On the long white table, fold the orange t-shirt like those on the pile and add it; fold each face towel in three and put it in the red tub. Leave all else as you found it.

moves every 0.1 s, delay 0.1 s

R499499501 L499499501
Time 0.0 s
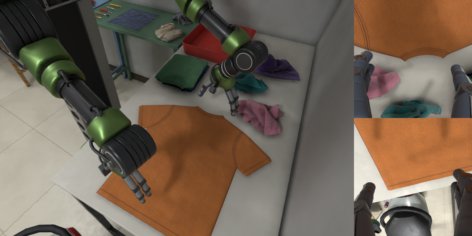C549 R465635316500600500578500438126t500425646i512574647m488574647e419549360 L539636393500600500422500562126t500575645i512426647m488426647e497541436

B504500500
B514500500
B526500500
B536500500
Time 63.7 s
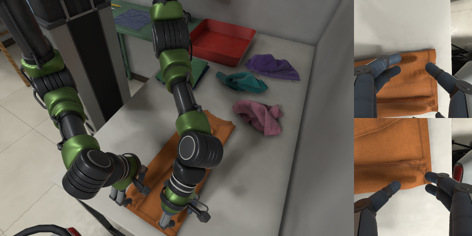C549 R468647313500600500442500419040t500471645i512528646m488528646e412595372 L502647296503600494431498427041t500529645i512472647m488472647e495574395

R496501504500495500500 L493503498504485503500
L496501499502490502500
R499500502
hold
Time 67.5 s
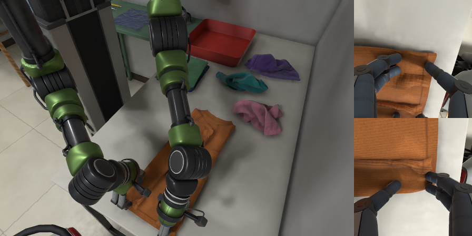C549 R467656314500600500448500415040t500471646i512528647m488528647e412595372 L499656295500600500448500415040t500529646i512473647m488472647e494569389

hold
hold
R500502502t500506500i500495500m500494500 L500501503t500494500i500505500m500505500
R501502504 L501501504
R502502505i500495500 L502502505i500505500
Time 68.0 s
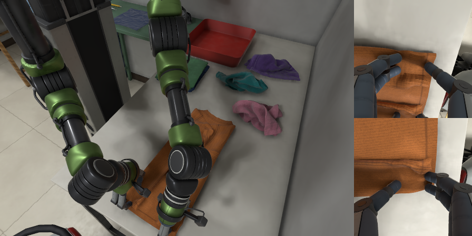C549 R467656314500600499448500415036t500473646i512526647m488526647e412595372 L499656295500600500448500415036t500527646i512474647m488473647e494569390

R502502506t500506500i500495500m500494500 L503502506t500494500i500505500m500505500
R502502506t500506500i500495500m500494500 L503502506t500494500i500505500m500505500
R502501506t500506500i500495500m500494500 L503502507t500494500i500505500m500505500
R502502506t500506500i500495500m500494500 L503502507t500494500i500505500m500504500
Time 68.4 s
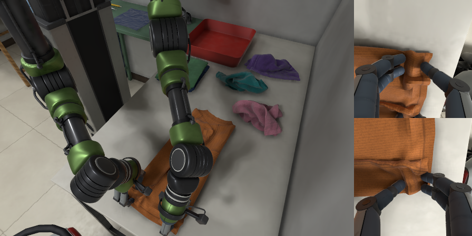C549 R467656315500600500448500415024t500480646i512521646m488519647e411595373 L499656296500600500448500415023t500520646i512480646m488479646e494570391

R503502506t500506500i500495500m500494500 L503502507t500494500i500505500m500504500
R503502506t500506500m500494500 L503502507t500494500m500504501
R503502506t500506500i500495501m500494500 L503502507t500494500i500504501m500504501
R502502505t500506500i500495500m500494500 L502502506t500494499i500504500m500504500
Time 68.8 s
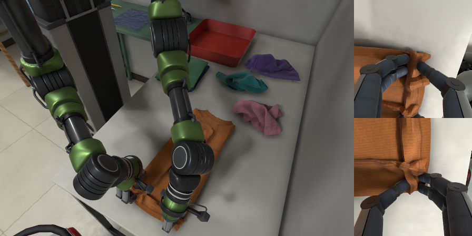C549 R468656317500600500448500415013t500486646i512517647m488514647e411595373 L500656298500600500448500415012t500514646i512486646m488484647e495572393

R501502504t500506500i500494500m500493500 Lt500494500i500504501m500505500
Rt500507499i500493499m500493499 Lt500494500i500505500m500506500
Rt500505499m500493499 Lt500499500
R500502502t500501499i500494499m500492499 L500503503t500500499i500506499m500506499
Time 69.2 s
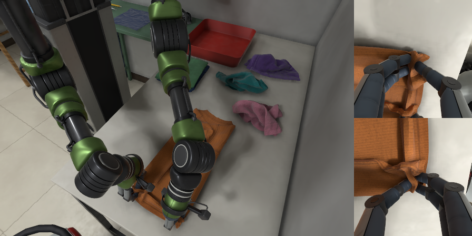C549 R469656318500600499448499415005t500490646i512513647m488510648e410595374 L501656298500600500448500415005t500510647i512489647m488488647e495573394

Rt500501499i500494500m500497499 Li500506500m500508499
Ri500494500 L500502502i500506499
Ri500494499 Li500501499m500507499
Ri500493499 Li500500499m500508499
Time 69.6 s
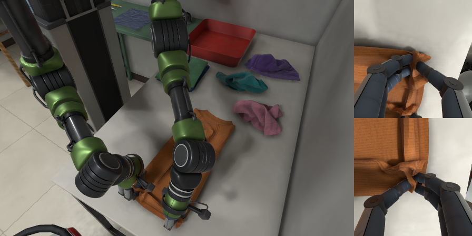C549 R469656318500600499448499415004t500488646i512510648m488509648e410595373 L501655298500600500448500415005t500513646i512492647m488492648e495573394

Rt500506498i500495498m500494498 Lt500495498i500504499m500505498
Rt500511495i500492496m500490496 Lt500491496i500508497m500508496
Rt500516493i500489495m500487495 Lt500486494i500512496m500511494
Rt500515493i500489495 Lt500486493i500512495
R499501501 L499501502t500486494
hold
Rm500488495
hold
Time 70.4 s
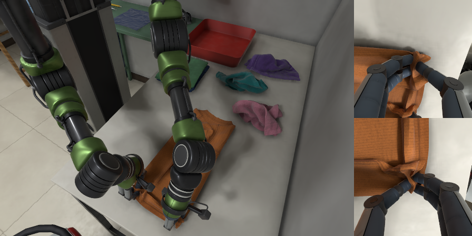C549 R469656318500600500448500415001t500489646i512508647m488507647e410595374 L501656298500600500448500415002t500512645i512493647m488493647e495573394

hold
R500497503499500500500 L500497503
R501493505497500499500 L501493505499501499500
R502488507496500498500 L503488507498501499500
R503484508495500498500 L504484508
R504481510494500498500 L504480509497500500500
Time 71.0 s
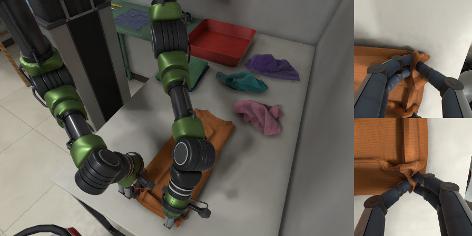C549 R469654318501600497448498415001t500489646i512508647m488506647e409595375 L501654299501600499447500415002t500512645i512493647m488493647e494575397

R505479511494500497500 L505478510497500500500
R506477512494500497500 L506476511496500500500
R507475513493501497500 L508474513496500500500
R508472515493501497500 L509473515496500500500
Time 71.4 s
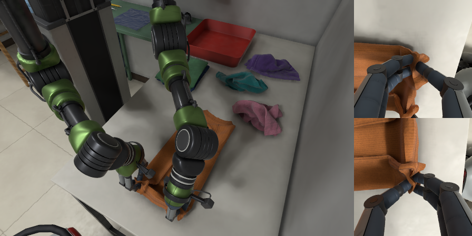C549 R471648321504600491448494415000t500489646i512508647m488506647e406594379 L503648302501600496447497415002t500512645i512493647m488493647e494580403

R510471518493500497500 L510471517496500500500
R511469521493500497500 L511469520495500500500
R513468523493500498500 L513468522495500500500
R514468525493500498500 L514468525495500500500
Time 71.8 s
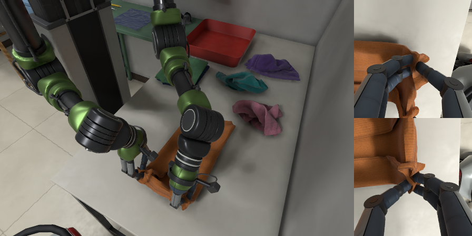C549 R474638326507598483447489416000t500490646i512508647m488506647e401593382 L506638307501600491447493415002t500512645i512493647m488493647e494584411

R515469526494500498500 L515469526495500500500
R516471528494500498500 L516471528495500500500
R517473529494500499500 L517472528494500500500
R518475530495500499500 L518475530494500500500
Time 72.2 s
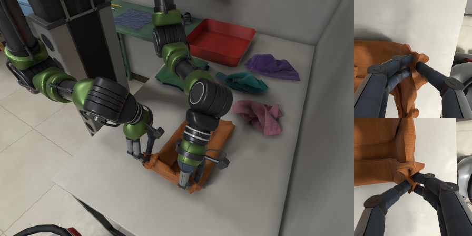C549 R479628334509597476447484417000t500490646i512508647m488506647e396593381 L511628315501599485447488416002t500512645i512493647m488493647e494588419

R519477531496500499500 L518477531495500500500
R519481532497500500500 L519481532495500501500
R519484533 L520484532496500501500
R520486533499500501500 L520487533496500502500
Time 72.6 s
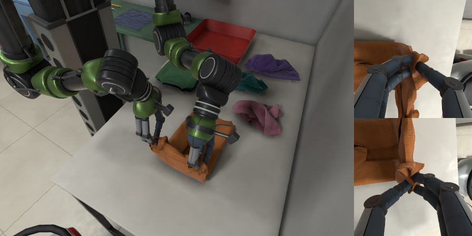C549 R485621343509595470447480418000t500490645i512508647m488506647e395593376 L517621324501598478447482417002t500512645i512493647m488493647e494591428

R520488533 L520489533496501502500
R521492533500500502500 L520492533496501502500
R520496533 L520496533496501503500
R521500534500501502500 L520500533496500503500
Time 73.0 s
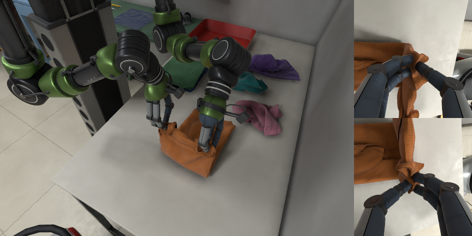C549 R491617354508595469447478418000t500490645i512508647m488506647e400594370 L523617334498596474447477418002t500512645i512493646m488493647e494593435

R520503534500501503500 L520503533496500503500
R520505533 L520505533496500503500
R520506533501500503500 L520506532497501504500
R519510532501500503500 L519510532497501504500
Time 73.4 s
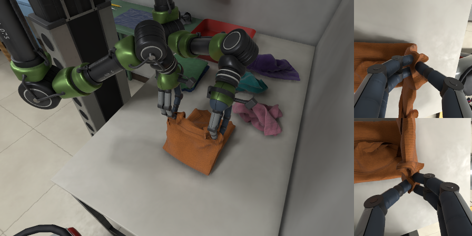C549 R498617365504595469447476419000t500490645i512508647m488506647e407595368 L530617345495595469448471420002t500512645i512493646m488494647e492594442

R519513531502500503500 L519513531497501504500
R518517530502500503500 L518517531497500504500
R518519529502500503500 L518520530497500505500
R517522528503501503500 L517522528497500505500
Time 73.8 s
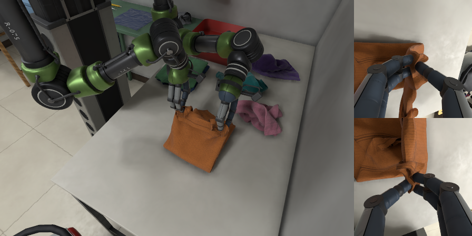C549 R504621375501595470448475419000t500490645i512508647m488506647e415595368 L536621355490593466449466421002t500512645i512493646m488494647e491595447

R516524527503501504500 L517524527497501505500
R515527525503501504500 L516527526497501504500
R514527524503500504500 L515528524498501504500
R513528521502500504500 L513529522498500504500
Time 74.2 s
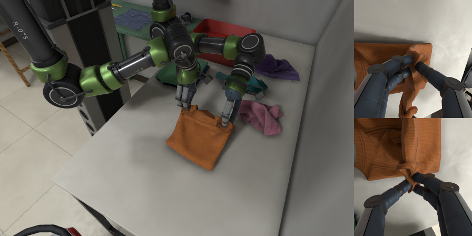C549 R510629384496596473448475419000t500490645i512508647m488506647e422595369 L542629364485591462450460423002t500512645i512493646m488494647e490595449

R511527519502500503500 L511527519498500503500
R509526517502501503500 L510526517497500503500
R508525514502501502500 L508525514
R507523512502500502500 L507523512498500502500
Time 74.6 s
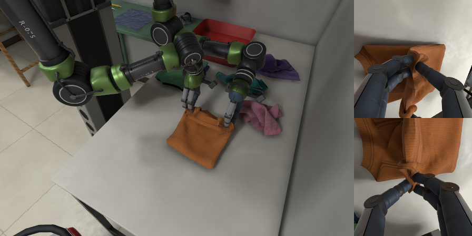C549 R514638390492596474449474418000t500490645i512508647m488506647e427595371 L546638371481590460452456424002t500512645i512493646m488494647e491595450

R506522510502500502500 L506522511498501502500
R505519509 L505520509
R503518508 L504518508498500502500
R503515507501500501500 L503515506
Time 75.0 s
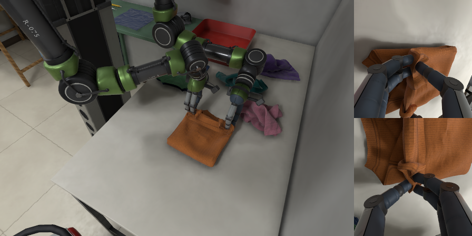C549 R516646394489596476449474418000t500490645i512508647m488506647e430594372 L549646374478588458452452426002t500512645i512493646m488494647e492595449

R502512505 L502512505
R501508503 L501508503499500500500
L500504502
hold
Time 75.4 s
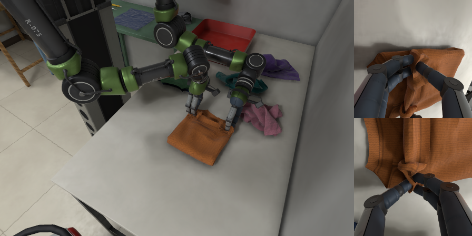C549 R518650396488597477449474418000t500490645i512508647m488506647e432594372 L550650376477587456453451426002t500512645i512493646m488494647e494595449

hold
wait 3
R498500499 L498500499
hold
hold
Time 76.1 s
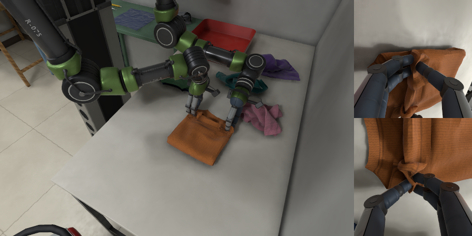C549 R518651396488597477449474418000t500490645i512508647m488506647e432594372 L550651376477587456453451427002t500512645i512493646m488494647e494595449

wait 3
R499499501501500499500t500511495i500492496m500492496 L499499500502500499500t500489495i500508496m500508496
R499499501502500499500t500501498i500501498m500502498 L500498500503500498500t500498498i500498499m500498499
Rt500490500i500511500m500513500 L500498500505500498500t500508500i500488500m500487500
R500499501503501499500t500486500i500515500m500516500 L499498500505500497500t500512500i500484500m500484500
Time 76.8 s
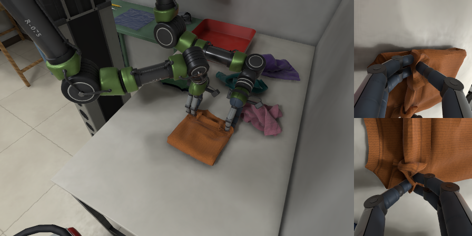C549 R517651396488597478449475417001t500490645i512508646m488507647e431594372 L550651376478588457453452426002t500512645i512493646m488493647e493595449

R500499501503501498500t500485501i500515501m500516501 L499499501505500497500t500513501i500484501m500484500
R500499501503500498500t500492500i500509500m500508500 L499499501505500497500t500508500i500491500m500491500
R499499501503500498500t500498500i500503500 L499499501506500497500t500502500i500497500m500497500
L499498500506500497500
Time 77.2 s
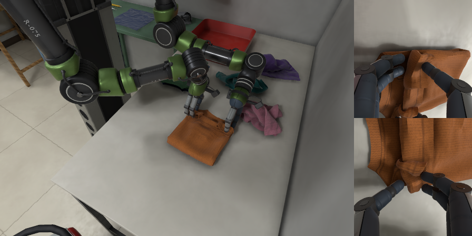C549 R518651396490598481448478417031t500475646i512523647m488523647e430594372 L550651376481591462452458423031t500524645i512477647m488477647e493595449

R500499501503500498500 L499498500506500497500
L500498501505500498500
L500499501
R499500500501500499500 L500499500502500499500
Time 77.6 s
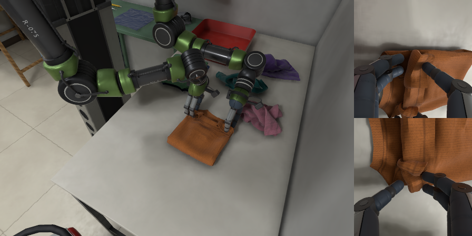C549 R518651397491598484448482416030t500476645i512523646m488523647e429594371 L550650377483593468450464421030t500524645i512477646m488477647e493595449

L499500500
hold
hold
hold
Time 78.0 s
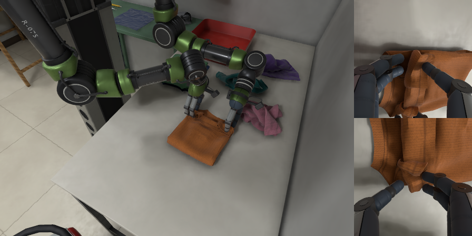C549 R518651397492599485448483416030t500476645i512523646m488523647e429594371 L550651377484594470450466420030t500524645i512477646m488477647e493595449

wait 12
R499499501501500500500 L499499500501500499500
R500499502502500499500 L499499500502500499500
R500499503503500498500 L499499500503500498500
R501499503504500497500 L499499501504500497500
R501499504505500497500 L500499502505500496500
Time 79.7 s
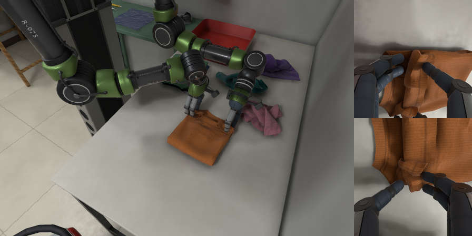C549 R518651397493599486448485416030t500476645i512523646m488523647e429594371 L550650377485595472450468420030t500524645i512477646m488477647e493595449

R502499505505500497500 L500499503506500496500
R503499507505500498500 L501499505507500497500
R504500508504500498500 L502499506507500497500
R504500508504500498500 L503499506506500497500
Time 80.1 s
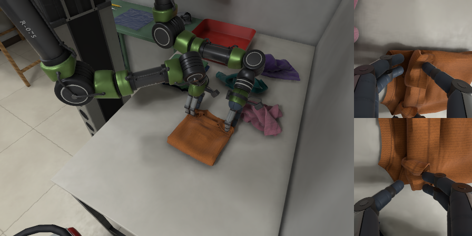C549 R519651399496600492448491415030t500476645i512523646m488523647e428594371 L551650378488597478449475418030t500524645i512477646m488477647e492595449

R505500509 L503499507506500497500
R505499510 L503499508505500497500
R505499511 L504499509505500497500
R505499511 L505499510505500497500
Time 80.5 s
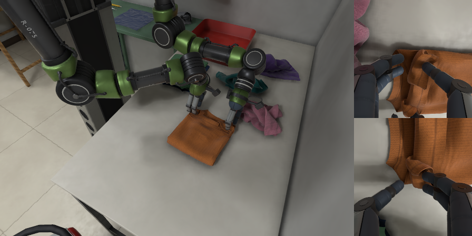C549 R521651402497600495447494415030t500476645i512523646m488523647e429594371 L552650380492598484448482416030t500524645i512477646m488477647e492595449

R506500512 L506499512505500497500
R506499512 L506499513
R506499511 L506499514503500498500
R505499509 L506499513
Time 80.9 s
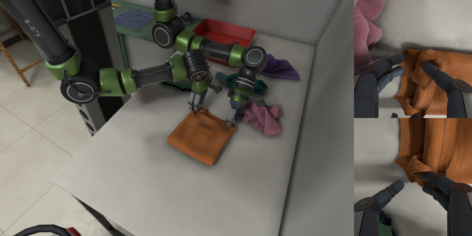C549 R523651405497600495448494415030t500476645i512523646m488523647e432594372 L554650384495599490448488416030t500524645i512477646m488477647e492595449

R503500507 L505499511502500499500
L503499507
hold
R500499501
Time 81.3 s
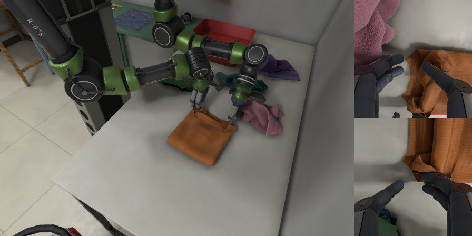C549 R525651408497600495447494415030t500476645i512523646m488523647e434593373 L556650388496600491448490415030t500524645i512477646m488477647e492595449

hold
hold
hold
hold
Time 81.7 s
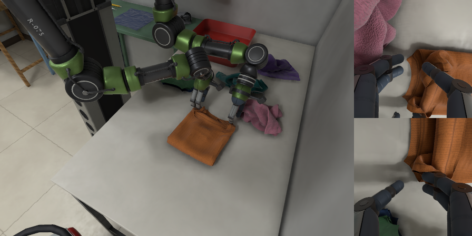C549 R525651408497600495447495415030t500476645i512523646m488523647e434593373 L556650388496600492448491415030t500524645i512477646m488477647e492595449

hold
R499497500t500498500i500502500m500502500 L499497500501500499500t500502500i500498500m500498500
R498495500t500497500i500503500m500503500 L499495501t500510500i500490500m500490500
R498491499 L499492501
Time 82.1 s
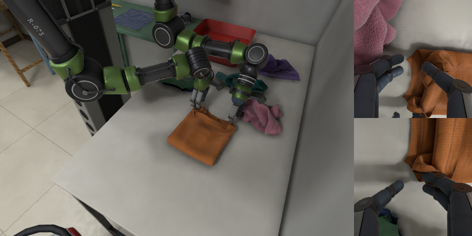C549 R525650408497600495447495415032t500475645i512524646m488524647e434593373 L556650388496600492448491415032t500525645i512476646m488476647e492595449

R498489499 L499490501502500499500
R499487499 L499488501
R499487499 L499486500503499498500
R498486499 L499486500503499498500
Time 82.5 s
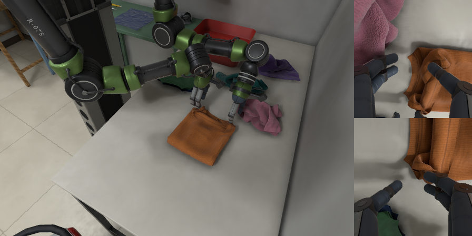C549 R525647408497600495447495415036t500473645i512526646m488526647e434593373 L556647388497600494447493415050t500534645i512467646m488467647e492595449

R498485498 L498485500504499498500
R496485494501499499500 L496486499504500498500
R494485489501499498500 L493485498505500497500
R490487481501500496500 L489486496506500497500
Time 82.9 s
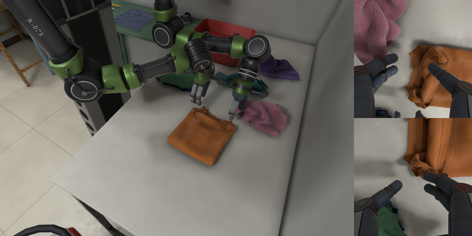C549 R524642407498600496448495415036t500473645i512526646m488526647e433593373 L556642388499600498448498415050t500534645i512467646m488467647e492595449

R487487475501500496500 L486487495506500497500
R484489470501500496500 L483489493506500497500
R483490467501500496500 L482490493506500497500
R484494465501500497500 L481493493506500497500
